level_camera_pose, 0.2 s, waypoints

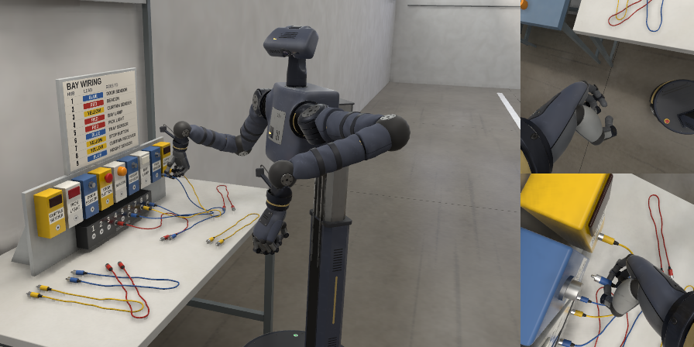R -377 659 2089, -46 79 -40, 33 57 75, 0, tips 18 38 105, 18 61 106, 7 45 62, -10 43 56, -22 42 51. L 54 594 1281, 39 84 37, 75 -53 40, 11, tips 17 -29 107, 18 -65 107, 7 -44 74, -10 -41 66, -21 -39 59. Base. Camera 803, 1 29 96, 100 -2 0
R406665772454579460533557575000t500500500i500500500m500500500r500500500l500500500 L513648570539584537575447540011t500500500i500500500m500500500r500500500l500500500 B500500500

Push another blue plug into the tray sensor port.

R404665773454579460533557575000t500515490i504482489 Lt499499499i500499499
